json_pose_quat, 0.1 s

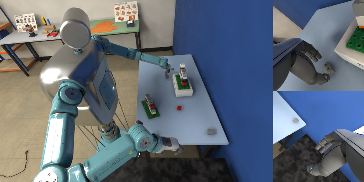R 454 -360 290, 0 0 -100, 99 15 0, 47, tips 15 16 124, 21 78 125, 4 78 125. L 538 477 49, 0 0 -100, -35 -94 0, 47, tips 15 -16 124, 21 -78 125, 4 -78 125. Base. Camera 402 -613 926, -12 70 -70, 99 6 -11
{"right": {"position": [0.454, -0.360, 0.290], "rotation": [0.002, 0.651, 0.759, 0.001], "gripper": 0.047, "thumb": [0.015, 0.016, 0.124], "index": [0.021, 0.078, 0.125], "middle": [0.004, 0.078, 0.125]}, "left": {"position": [0.538, 0.477, 0.049], "rotation": [0.001, -0.984, 0.178, 0.002], "gripper": 0.047, "thumb": [0.015, -0.016, 0.124], "index": [0.021, -0.078, 0.125], "middle": [0.004, -0.078, 0.125]}, "base": [0.000, 0.000, 0.000]}

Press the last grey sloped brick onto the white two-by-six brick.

{"right": {"gripper": 0.048}, "left": {"position": [0.538, 0.477, 0.048], "gripper": 0.048}}
